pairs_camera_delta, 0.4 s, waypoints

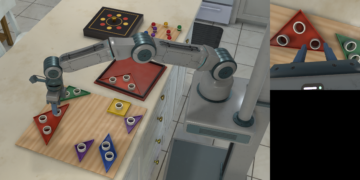R -339 74 1424, -10 72 69, 5 -69 72, 47. Base. Camera 1096, 0 -72 -69

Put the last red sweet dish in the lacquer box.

position x=-1 y=+16 z=+16 rotation rx=-0.1 ry=-0.2 rz=+0.3 | base forward=+0 left=+0 turn_left=+0.0
